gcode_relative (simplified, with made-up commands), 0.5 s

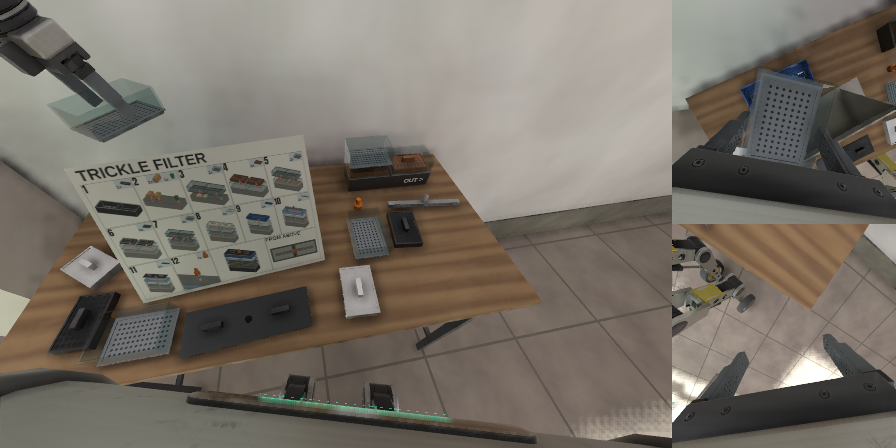R 258 -390 283, 0 0 -100, 86 -51 0, 103. L 502 460 326, 24 -10 -97, -37 -93 0, 89. Base. Head 5 52. Camera 114 7 513, 61 5 -79, 9 -100 0

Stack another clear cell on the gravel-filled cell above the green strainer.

T1 G91 G1 X-0.6 Y0.2 Z0.0
T2 G91 G1 X0.4 Y-0.1 Z0.0 A0.0 B0.0 C0.0 S79.4
M100 (base) 0.7 0.3 -7.4
